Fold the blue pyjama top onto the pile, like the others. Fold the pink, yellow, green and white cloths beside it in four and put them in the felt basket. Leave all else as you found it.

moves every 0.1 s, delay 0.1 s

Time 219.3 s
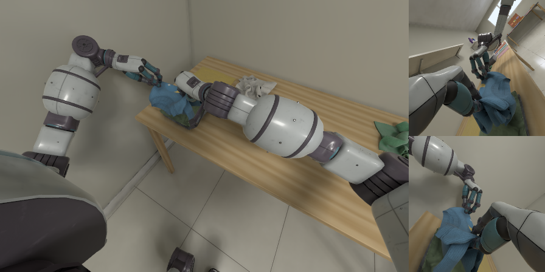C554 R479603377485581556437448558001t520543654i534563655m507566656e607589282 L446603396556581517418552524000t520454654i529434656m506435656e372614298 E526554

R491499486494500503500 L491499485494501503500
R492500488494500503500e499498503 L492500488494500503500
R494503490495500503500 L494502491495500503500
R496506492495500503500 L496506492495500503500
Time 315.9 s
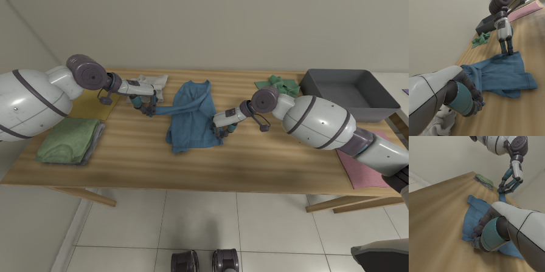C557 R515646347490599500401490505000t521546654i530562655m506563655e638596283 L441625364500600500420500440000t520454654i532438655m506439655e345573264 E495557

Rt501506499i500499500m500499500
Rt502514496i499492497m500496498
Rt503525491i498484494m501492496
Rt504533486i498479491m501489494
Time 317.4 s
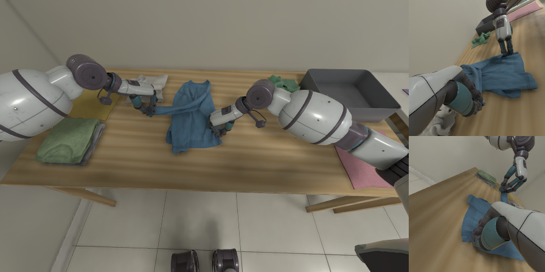C557 R514643346500600500400500505000t521549654i531559654m506562655e636596288 L441625364500600500420500440000t520454654i532438655m506439655e345573264 E495557

R490490500499500490500
R489491500499500491500
R488492501499500491500
R487493500499500490500
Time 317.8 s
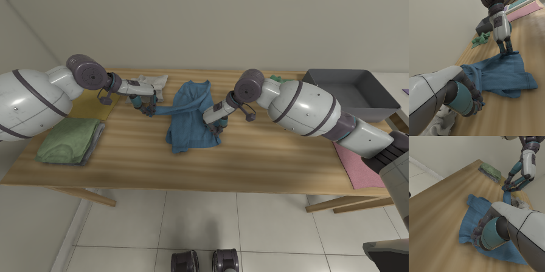C557 R511639346514599499401514505000t519550653i531559654m506557652e629594296 L441625364500600500420500440000t520454654i532438655m506439655e345573264 E495557

R487494500499500490500
R486495500499500491500
R485497500500500491500
R485498499500499490500
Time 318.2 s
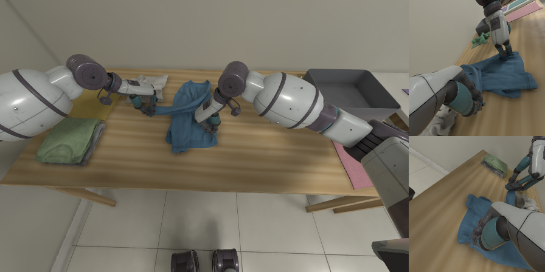C557 R506637347527596498404527505000t520550653i531559654m506557652e620594306 L441625364500600500420500440000t520454654i532438655m506439655e345573264 E495557

R485499500500500490500e475495522
R486500500499500491500 L500500500
R486502500499500491500
R487503500500500491500
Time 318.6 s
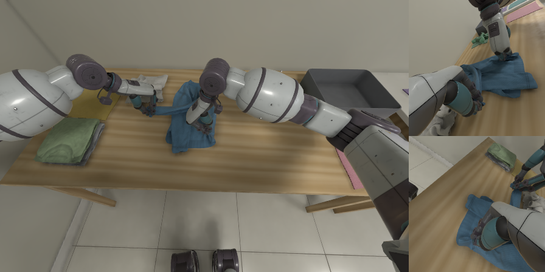C557 R500636346541591498409541504000t520550653i531559654m506557652e609592314 L441625364500600500420500440000t520454654i532438655m506439655e345573264 E495557

R488505500500500490500
R489506500499500490500
R490508500499500491500
R491508500500500491500
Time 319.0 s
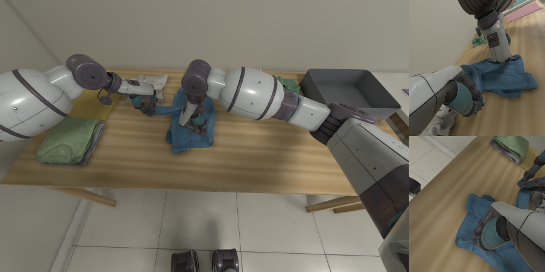C557 R496638346553585497416553504000t520550653i531559654m506557652e598592321 L441625364500600500420500440000t520454654i532438655m506439655e345573264 E495557

R493509500500500491500
R495510499500499491500
R497508499500499492500
R498506500500500494500
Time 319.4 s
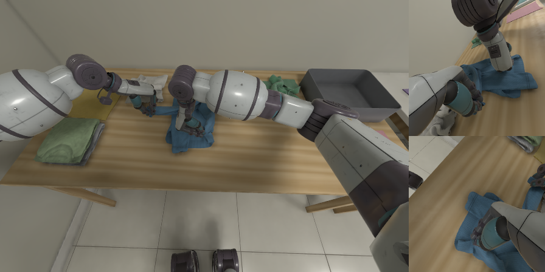C557 R494642346564577497423564503000t520550653i531559654m506557652e588592324 L441625364500600500420500440000t520454654i532438655m506439655e345573264 E495557

hold
hold
hold
hold
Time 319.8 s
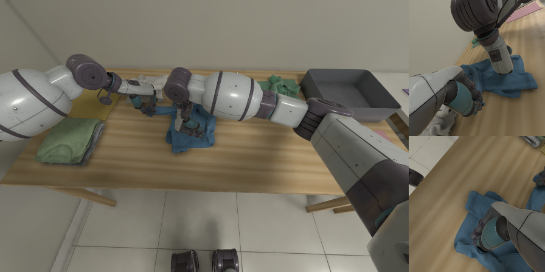C557 R494643346567574497426567503000t520550653i531559654m506557652e585592325 L441625364500600500420500440000t520454654i532438655m506439655e345573264 E495557

hold
Rt501501500i499502501m499506502
Ri499505501m499507502
hold
Ri500503500
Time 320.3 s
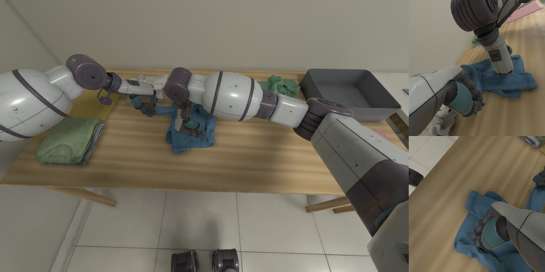C557 R494643346567574497426567504000t519548654i530561654m506562654e585592325 L441625364500600500420500440000t520454654i532438655m506439655e345573264 E495557

Rt504523491i499486494m501491496
Rt506532487i499480491m501487495
Rt506531487
Ri499483492m501491496
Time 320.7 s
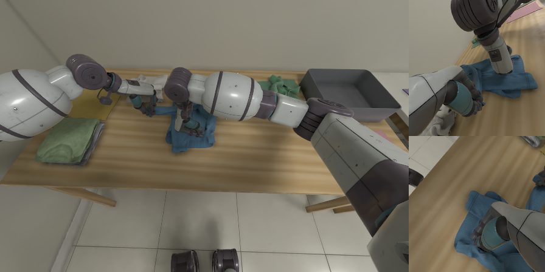C557 R494643346567574497426567504000t518550653i529559654m505559654e585592325 L441625364500600500420500440000t520454654i532438655m506439655e345573264 E495557

hold
Rt503500500i500506501m501505501
Ri499506501m501506501
Ri499506501
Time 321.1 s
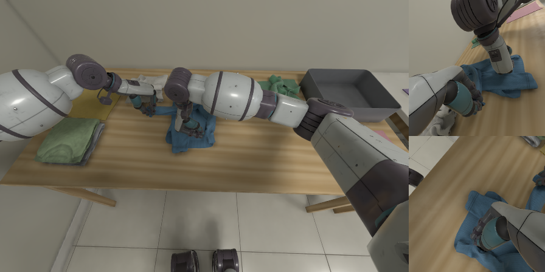C557 R494643346567574497426567504000t519551653i531562654m505562654e585592325 L441625364500600500420500440000t520454654i532438655m506439655e345573264 E495557

Rt502502499i500501500m500501500
Rt501503499i500499500
Rt502507498i500495498m500497499
Rt501503499i500497499m500499499
Ri500498499
hold
R499500500
R497500500
R494501500
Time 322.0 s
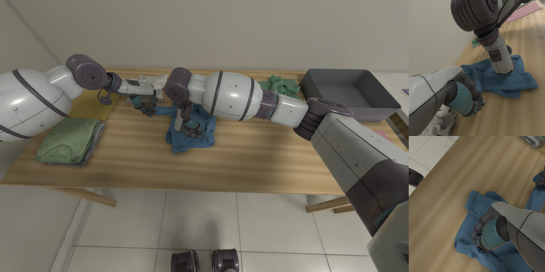C557 R493643346567574497426567504000t520551653i531565655m505564654e585592325 L441625364500600500420500440000t520454654i532438655m506439655e345573264 E495557

R492500499
R491500499
R492500499
R495500499
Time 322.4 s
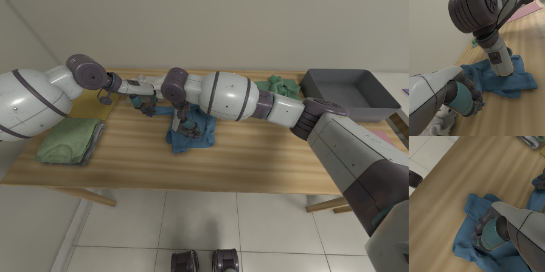C557 R490643346567574497426567504000t520551653i531565655m505564654e582592326 L441625364500600500420500440000t520454654i532438655m506439655e345573264 E495557

hold
hold
hold
R499500500t501501500i500500499m500501500
R499499500t501491501i501509501m500509501
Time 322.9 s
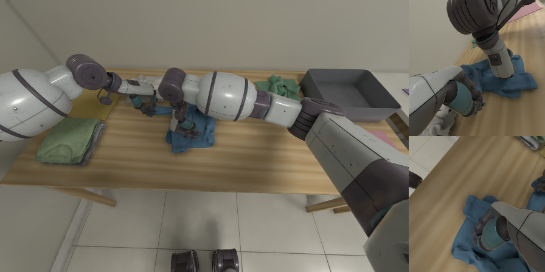C557 R489643346567574497426567504000t520551653i531565655m505564654e581592326 L441624364500600500420500440000t520454654i532438655m506439655e345573264 E495557

R499498500t501482501i501518501m500518501
R498498500t501480501i499518501m501522501
R498498500t500483500i499516500
R498498500
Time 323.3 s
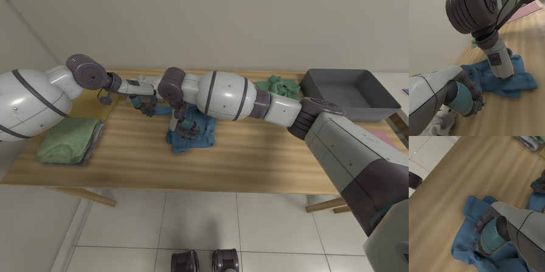C557 R489642346567574497426567504023t521537654i531580655m505580655e581592327 L441625364500600500420500440000t520454654i532438655m506439655e345573264 E495557

R498498500i499504499m500505499
R498499500t501499500
R498498500m499503500
R498498499
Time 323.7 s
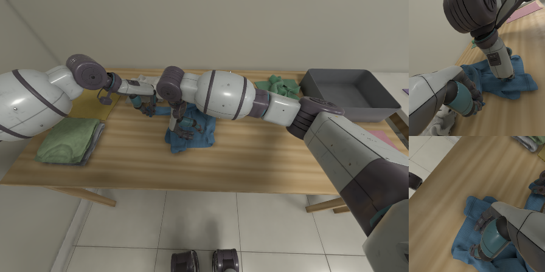C557 R488641346567574497426567504040t521528653i530588655m506588654e580592327 L441625364500600500420500440000t520454654i532438655m506439655e345573264 E495557

R498498500
Rm500499500
hold
hold
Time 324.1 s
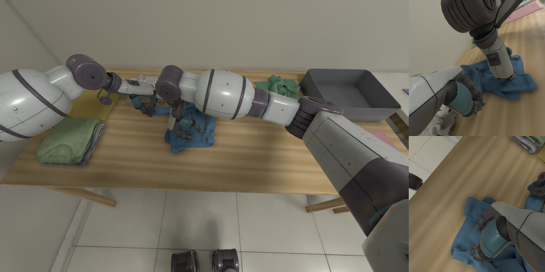C557 R487641346567574497426567504040t521528653i530588654m505589654e579591327 L441625364500600500420500440000t520454654i532438655m506439655e345573264 E495557

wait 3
R498492499500500503500
R497483499500500507500
R498474500501500511500
R502471499501501514500e524494495
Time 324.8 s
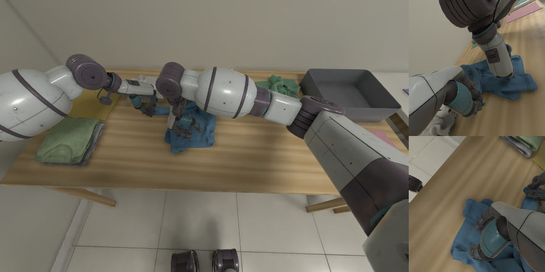C557 R486637346563578497423563504040t521528653i530588654m505589654e581591327 L441625364500600500420500440000t520454654i532438655m506439655e345573264 E495557

R513471500502503515500
R525474500502504515500
R538477499502504514500
R548478499502505514500
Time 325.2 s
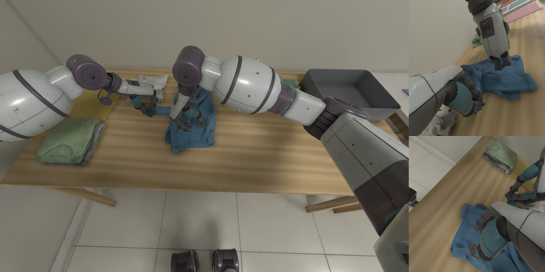C557 R490626346545589498411545508040t521528653i530588654m505589654e596590323 L441625364500600500420500440000t520454654i532438655m506439655e345573264 E495557

R554483500502505515500
R556488501502505514500
R552494502502505511500
R548498503501506508500
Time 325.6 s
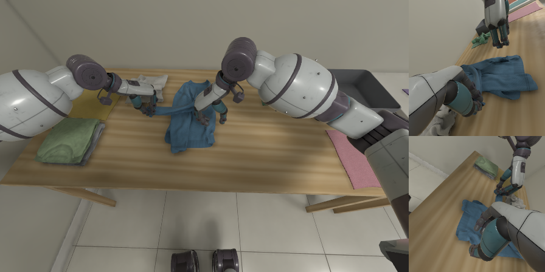C557 R510619346525597499404525515040t521528653i530588654m505589654e623588306 L441625364500600500420500440000t520454654i532438655m506439655e345573264 E495557

R545501504501507506500
R545501505501507506500e539482462
R545501506501507505500e537480462
R546501506501507505500e534479462
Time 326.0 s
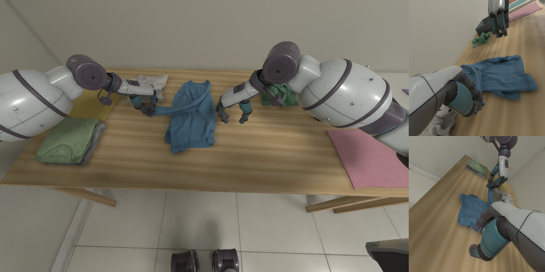C557 R529618347514599499404514524040t521528653i530588654m505589654e643582289 L441625364500600500420500440000t520454654i532438655m506439655e345573264 E495557

R545502505500506505500e531478462
R546503506501506505500
R546504507501507505500
R545505507501507505500
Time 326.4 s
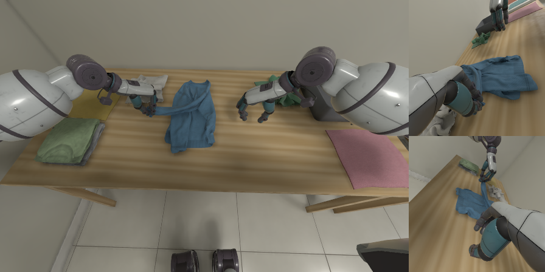C557 R548619350507600499406506534040t521528653i530588654m505589654e656573273 L441625364500600500420500440000t520454654i532438655m506439655e345573264 E495557

R537504507501505504500
R527503505501504503500
R514502503
hold
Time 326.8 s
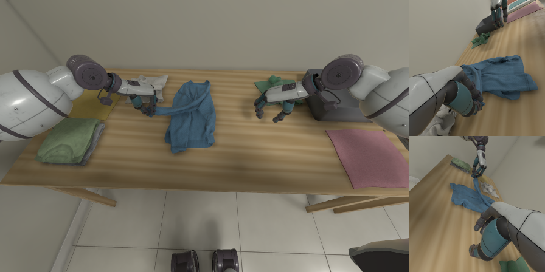C557 R564621353500600500409500541040t521528653i530588654m505589654e664564261 L441625364500600500420500440000t520454654i532438655m506439655e345573264 E495557

hold
hold
L505496499
L510492498500501500500
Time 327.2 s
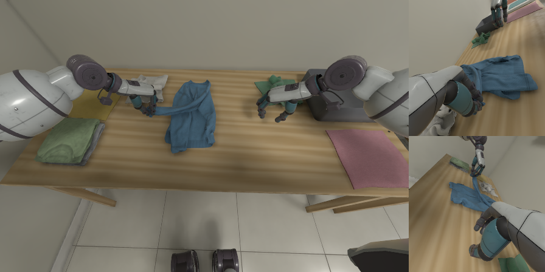C557 R565621353500600500409500542040t521528653i530588654m505589654e664563260 L441625364500600500420500440000t520454654i532438655m506439655e345573264 E495557

L516488498500502500500
L520485497500502500500
L522485496500502501500
L522486495500503500500
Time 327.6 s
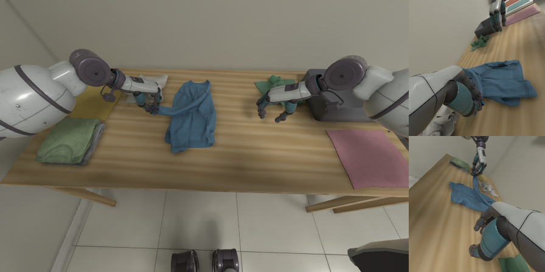C557 R565621353500600500409500542040t521528653i530588654m505589654e664563261 L447620363500600500419500441000t520454654i532438655m506439655e347573268 E495557

L521487494500503500500
L521488494500503500500
L522490494500503500500
L522492494
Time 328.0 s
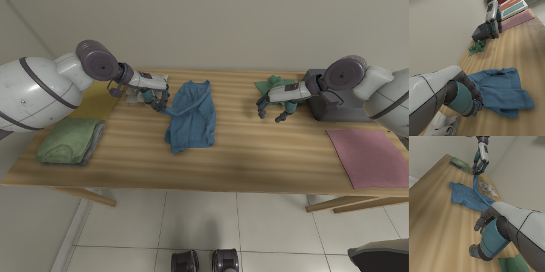C557 R565621353500600500409500542040t521528653i530588654m505589654e664563261 L456614361500600500417500445000t520454654i532438655m506439655e350573273 E495557

L522494494500502500500
L521495493500503500500
L522497492500503499500e508500511
L521499492500503499500
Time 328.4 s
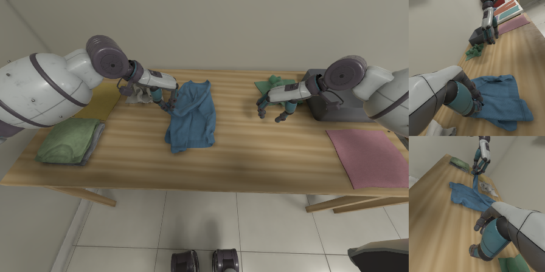C557 R565621353500600500409500542040t521528653i530588654m505589654e664563261 L466612358500600500415500448000t520454654i532438655m506439655e353575278 E495557

L522500492500504500500
R500500500 L523502491500504500500
L524503490500504500500
L524503489500504500500
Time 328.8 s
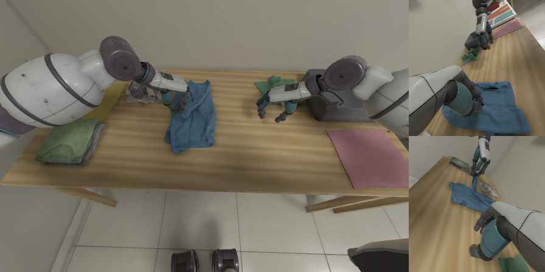C557 R565621353500600500409500542040t521528653i530588654m505589654e664563261 L475612354500600500412500452000t520454654i532438655m506439655e357576283 E495557

L524504489500504500500
L523505489500504500500
L522506489500504500500
L522507488500504500500
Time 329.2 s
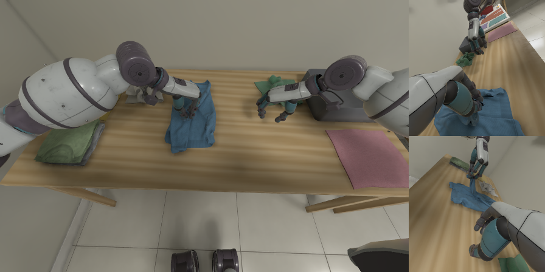C557 R565621353500600500409500542040t521528653i530588654m505589654e664563261 L485614350500600500409500458000t520454654i532438655m506439655e363579288 E495557

L520508487500504500500
L518508487500504499500
L515508487500504499500
L513510486500504500500e505504504
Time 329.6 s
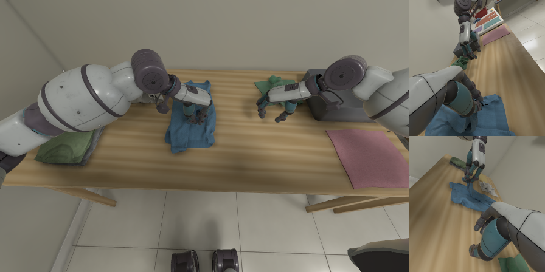C557 R565621353500600500409500542040t521528653i530588654m505589654e664563261 L494617344500600501407500463000t520454654i532438655m506439655e367583290 E495557

L512513486500504500500
L511516486500504500500
L510519486499504500500
L509520486500503500500
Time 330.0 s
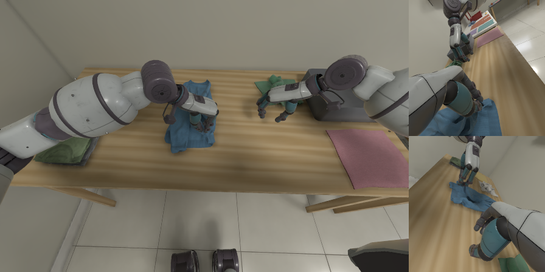C557 R565621353500600500409500542040t521528653i530588654m505589654e664563260 L499622338500600501405500469000t520454654i532438655m506439655e370585291 E495557

L506522487500503500500
L502523488
L498525490500501500500
L495525491
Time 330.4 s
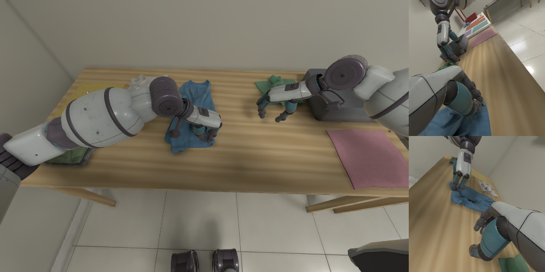C557 R565621353500600500409500542040t521528653i530588654m505589654e664563260 L502631333500600500404500473000t520454654i532438655m506439655e371590289 E495557

L493516495
L492505500
L492492510
L492486518
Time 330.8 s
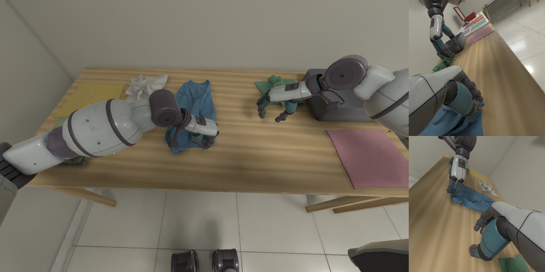C557 R565621353500600500409500542040t521528653i530588654m505589654e664563260 L500638331500600500404500473000t520454654i532438655m506439655e369593285 E495557

L493488523
L494496523
L495501524e503494507
L496503524
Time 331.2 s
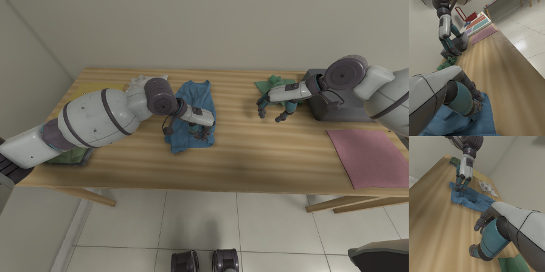C557 R565621353500600500409500542040t521528653i530588654m505589654e664563260 L496634339500600500404500473000t520454654i532438655m506439655e368589287 E495557

L496507522
L496511519
L496512515
L498510510
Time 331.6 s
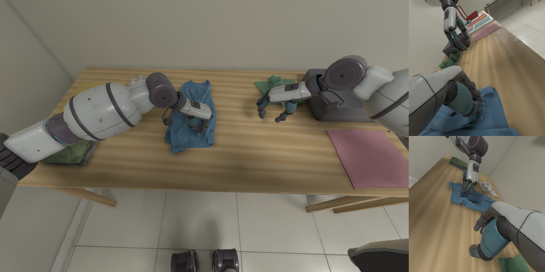C557 R565621353500600500409500542040t521528653i530588654m505589654e664563260 L495637349500600500404500473000t520454654i532438655m506439655e370589289 E495557

L499506504
L500502501
hold
hold
